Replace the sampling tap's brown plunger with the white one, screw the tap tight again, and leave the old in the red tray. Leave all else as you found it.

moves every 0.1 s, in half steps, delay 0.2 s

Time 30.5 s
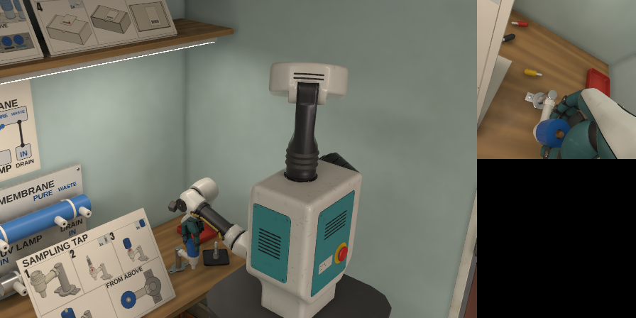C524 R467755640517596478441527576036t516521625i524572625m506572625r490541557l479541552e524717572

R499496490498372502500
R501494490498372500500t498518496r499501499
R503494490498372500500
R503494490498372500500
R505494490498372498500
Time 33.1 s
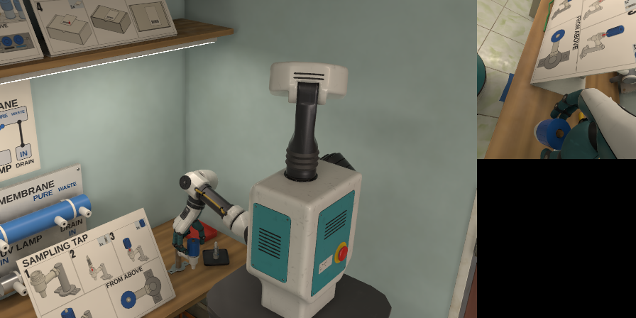C524 R467755639526596510411528465046t515516625i524577625m506577626r490540562l478539555e522710586

R500498502500626500500r500500502
R504498502500626500500l500500502
R504498502500628500500
R506498501502628498500r500500501
R506496501500628498500
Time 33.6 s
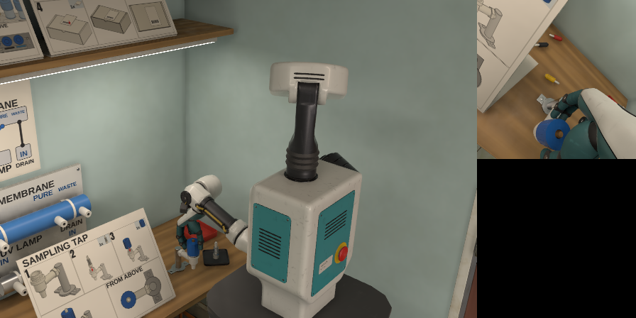C524 R467755640520596481428528564046t515516625i524577625m506577626r490540565l479539559e526717576

R506496499500628498500
R506496499500624498500
R507498495500622498500
R507498495500622498500
R505496492498622498500
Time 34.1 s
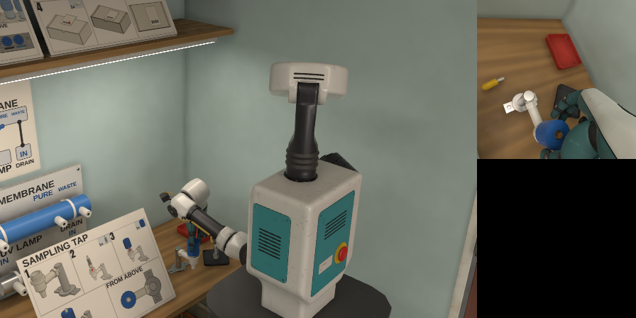C524 R468755640492596473524528593046t515516625i524577625m506577626r490540566l478539559e519716570

R503496492498620498500
R503496492498618498500
R503496492500608498500
R503494492500592498500
R503496494500566500500
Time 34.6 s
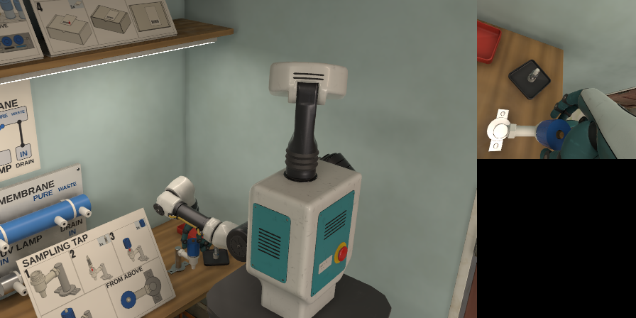C524 R468755639473596492593528525046t515516625i524577625m506577626r490540566l478539559e510708575

R502496496500532500500
hold
hold
R498496498500500500500
hold
R500496498
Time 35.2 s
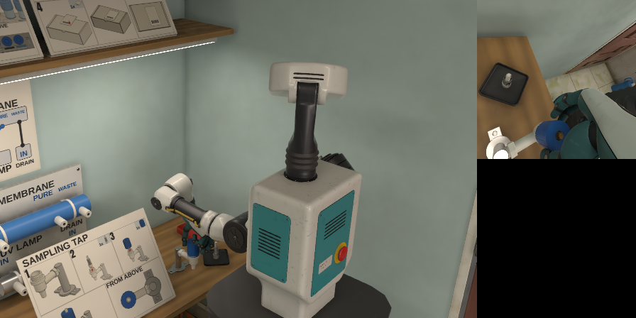C524 R468755639473596503595528489046t515516625i524577625m506577626r490540566l478539559e508704579

Rt500506500i500495501m500493500
Rt500512500i500489501m500487500
R500496498500494500500t500512500i500488500
R500496498500474500500t500504499i499501499m500500499r500500499
R498498500500448502500t501512497i499500498m500497497r500500497l500501498
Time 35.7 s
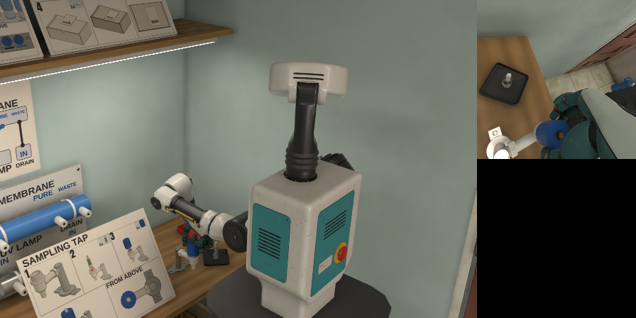C524 R468755639473596503595528489038t515519625i524572626m506572626r490540566l478539559e508704579

R498498502502418502500t501518495i498496498m500494496l501500497
R500496502502398500500i499494499m500492497r500500497l501501497
R500496502502384500500t500517496i499491499m500490497r500500497l501501498
R498496504500380500500r500500497l501501498
R496496502500378500500r500500497l500500498
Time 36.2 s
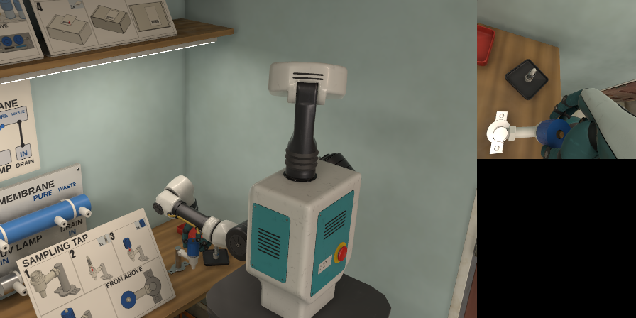C524 R468755639474596489588528537036t516521624i523573625m506573625r490540563l479539557e511708574

R496496502502378500500
R494496499502376502500t499518496i499493498r500501497l500500498
R494496497500374502500
R494496497500374502500
R494496495500372500500r500501498l500501498
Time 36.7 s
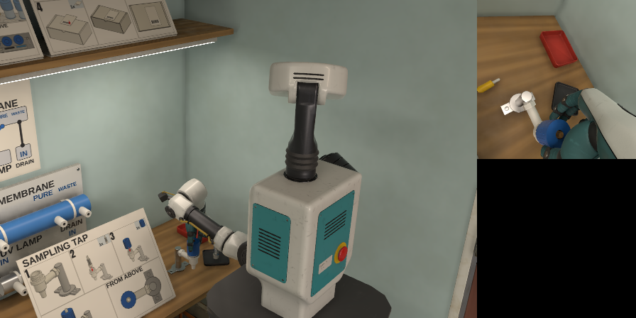C524 R468755640497596473511528596036t516521624i524572625m506572625r490540559l479540554e519716570

R495496493500372500500
R497496492500372502500
R497496492498372502500r499502499
R499496492498372500500
R501496492498370500500
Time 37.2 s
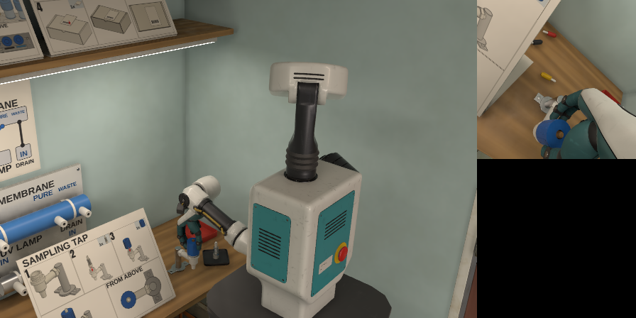C524 R467755639523596486420527553036t516521624i524572625m506572625r490541556l478541551e526717575

R503496490498370500500
R503496490498370500500
R505496492498374500500
R507494493498374500500t498518496i500493499l500501500
R507494495498376500500
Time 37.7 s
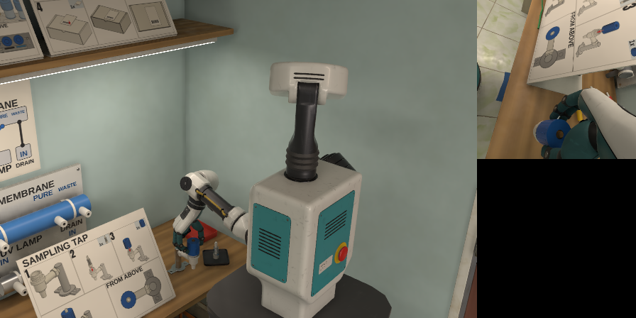C524 R467755639524596515417528451036t516521624i524572625m506572625r490543556l478541551e522710585

R507496495500386498500
R504496496500404498500
R502496496500432498500
R502496496500466500500
R500496496500490500500
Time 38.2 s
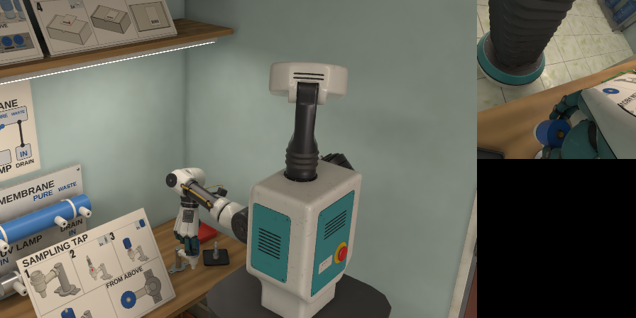C524 R468755639500596528496528404036t514521624i525572625m506573625r489543556l478542551e513701588

Rt500512498i499496500m500492499
hold
Rt501512498m500492498
hold
Rt500507499i500498499m500496499
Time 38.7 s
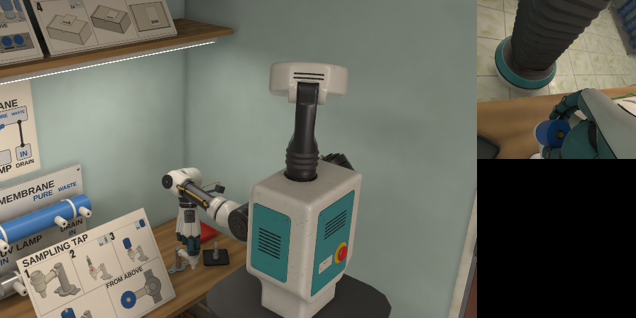C524 R468754639496596527511527404036t514520624i524572626m507572626r489543556l478542551e511700588

R500496498500502500500t499500500i500501500m500500501
R500496498500516500500t500498500i500503500m500503500
R498496498502538500500t500496500i500504500m500504500
R496498498502568500500t500496500i500504500m500504500
R496496498500596500500t500498500i500504500m500503500r500499502l500499501
R496496500500614500500t501500500i499502500r500498504l500499502
R496496502500624500500r501497505l501498505
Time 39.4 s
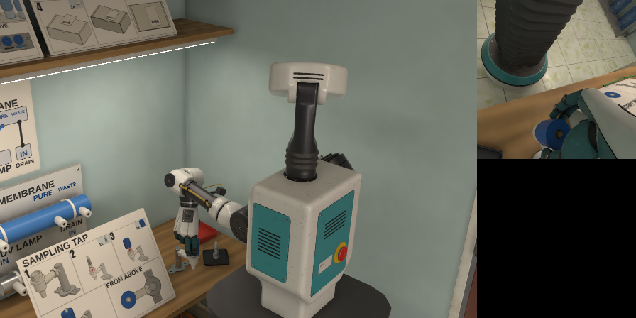C524 R467754639503596528487528405045t514516625i524576625m507576626r489543556l478542551e513702588

R498498502500626500500r500499506l501499503
R498498502500628500500r500500504l501499505
R498498502500628500500r500500504l501499504
R498496504500628500500r500500502
R500496504500628500500r500500502
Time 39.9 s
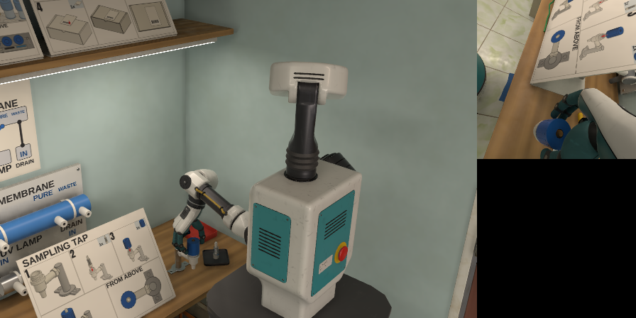C524 R467754639526596510411528464047t515516625i524578625m507578626r490541563l478540556e523711585

R502496502502628500500r500500501l500500501
R504498502502626500500
R504498500500626500500
R506498501500628498500
R506498499500628498500
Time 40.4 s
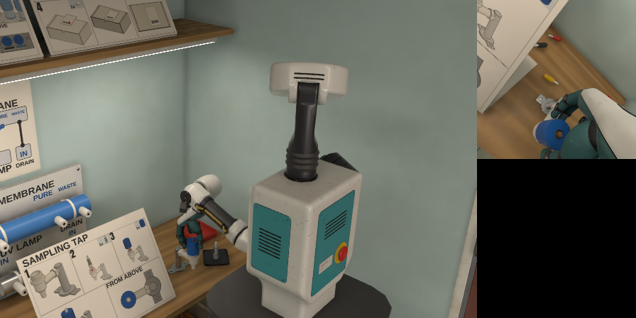C524 R467754640520596481428527564047t515516625i524578625m507578626r490540566l479539559e525717575

R506496499500628498500
R506496497500624498500
R507496495500622498500
R507496495500622498500
R507496493498620498500
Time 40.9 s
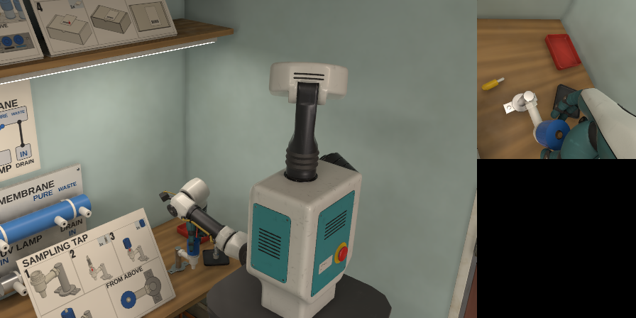C524 R468754640492596473525528593047t515516625i524578625m507578626r490540566l478539560e518715570

R505496492498618498500
R503496492500614498500
R503496492500602498500
R501496492500582500500
R501496494500550500500
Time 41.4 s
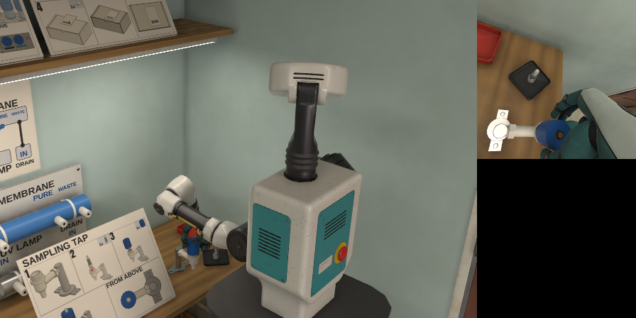C524 R468754639473596493592528526047t515516625i524578625m507578626r490540566l478539560e510707575

hold
hold
hold
Rt500506500i500494500m500493500
R500496500498494500500t500512500i500488500m500487500
R502496500498472500500t500512500i500488500m500488499
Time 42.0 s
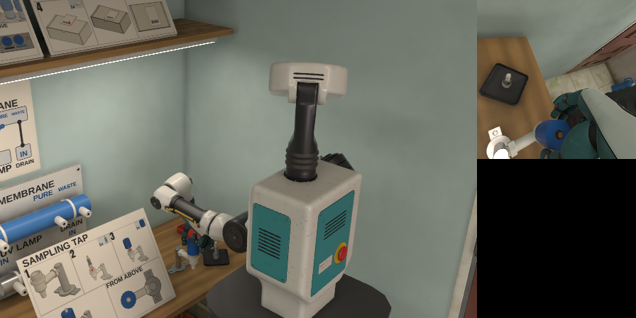C524 R468754639473596503595528489047t515516625i524578625m507578626r490540566l478539560e508704579

R502498502500448502500t501504499i500500499m500500498
R500498502502418502500t502511497i499499498m500498497r500500498l500500498
R498498504502398502500t502518495i499496498m499495497r500500497l501500497
R498496504502384500500i499494499r500500497
R498496504502380500500t499518496i499492499m500492498r500500497l501501497
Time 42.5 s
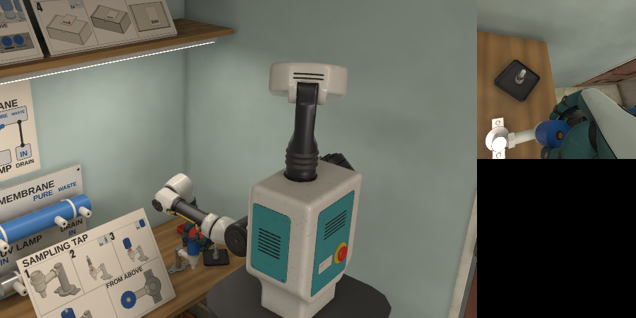C524 R468754640472596493594528520038t516520625i524572625m507572625r490540565l478539559e509706576

R498496502502380500500r500500497
R496496502500378500500r500500497l500500498
R494496499500376502500i500493499r500500497l500500498
R494496499500374502500
R496496498500374502500t499518496r500501497l500501498
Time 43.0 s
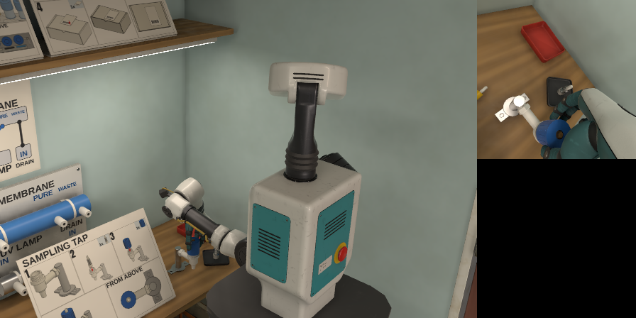C524 R468754640491596473532528591036t516521624i523572625m506572625r490540560l479540555e517714570

R494496495500372502500
R497496494500370502500
R497496494500372502500t498518496r500501499l500501499
R497496492500372502500
R499496492498374500500
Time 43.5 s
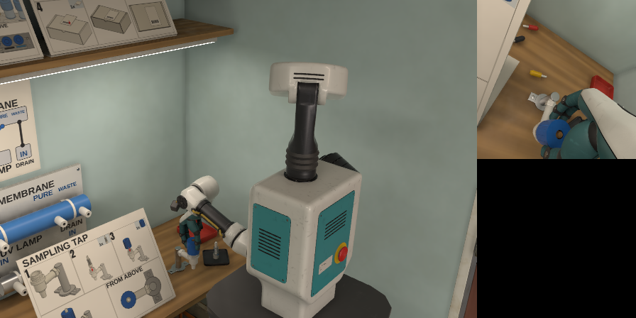C524 R467754640519596480433528569036t516521624i524572625m506572625r490541557l478541552e525717574

R501496492498372500500r499501499
R501496492498372500500
R503494492498372500500
R505494492498372500500
R505494494498374500500
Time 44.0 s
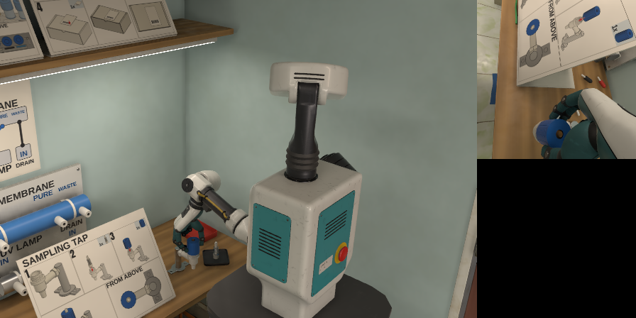C524 R467754639526596509408528471036t515521624i524572625m506572625r490542556l478542551e524712584

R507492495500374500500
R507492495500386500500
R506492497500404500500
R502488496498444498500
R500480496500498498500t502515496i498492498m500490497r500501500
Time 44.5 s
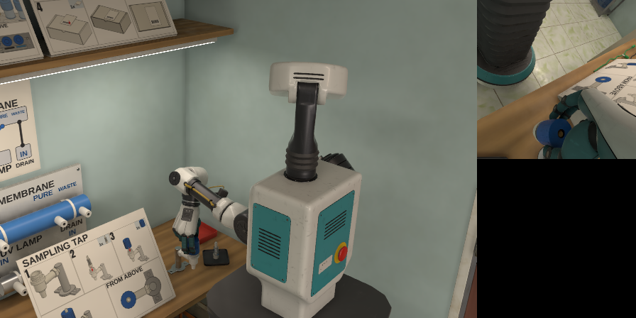C524 R468754639504596527482528406035t513522624i524572625m506573625r490542556l478542551e514702588

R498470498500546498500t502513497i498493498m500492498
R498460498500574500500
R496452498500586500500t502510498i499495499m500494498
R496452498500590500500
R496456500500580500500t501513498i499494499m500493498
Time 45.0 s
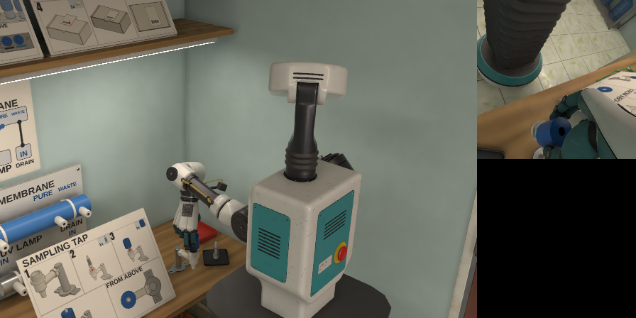C524 R467748639506596527479528406034t513523624i523571625m506572625r490543556l478542551e514702589

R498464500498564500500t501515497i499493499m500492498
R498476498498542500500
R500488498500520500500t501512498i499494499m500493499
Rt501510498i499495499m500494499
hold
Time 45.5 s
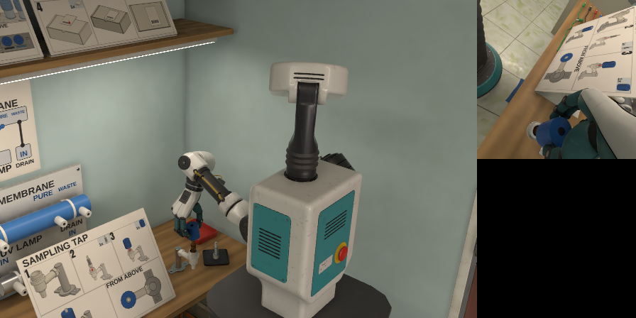C524 R467739639520596518429527435034t514523624i523572625m506572625r490543556l478542551e519705589

hold
R506496501502522502500
R514496503502548504500
R521496508503572506500
R525496508503586508500t501511498m500494498
